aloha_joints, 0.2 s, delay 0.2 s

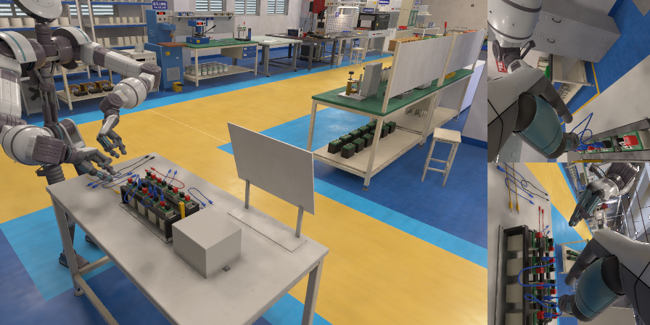R joints 57 37 -10 49 92 -98 -134, 799 -468 290, 58 37 -73, -42 90 12, 8, tips 21 38 153, 23 79 155, 8 54 93. L joints 82 13 -93 95 32 -41 1, 682 -278 281, 67 -6 -74, 0 100 -8, 8, tips 21 -38 153, 23 -79 155, 9 -54 93. Torso joints 568. Base. Camera 1689 -1345 920, -32 84 -44, 93 38 3
[1.425, 0.228, -1.616, 1.656, 0.555, -0.717, 0.021, 0.07, 0.021, -0.038, 0.153, 0.023, -0.079, 0.155, 0.009, -0.054, 0.093, 0.996, 0.654, -0.177, 0.852, 1.605, -1.716, -2.339, 0.07, 0.021, 0.038, 0.153, 0.023, 0.079, 0.155, 0.008, 0.054, 0.093, 0.568, 0.000, 0.000, 0.000]

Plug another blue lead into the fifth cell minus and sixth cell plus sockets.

[1.425, 0.229, -1.616, 1.657, 0.555, -0.715, 0.021, 0.07, 0.021, -0.038, 0.153, 0.023, -0.078, 0.155, 0.009, -0.054, 0.092, 0.996, 0.653, -0.178, 0.853, 1.604, -1.716, -2.337, 0.06, 0.021, 0.039, 0.153, 0.024, 0.078, 0.155, 0.008, 0.054, 0.093, 0.568, 0.009, 0.033, -0.028]
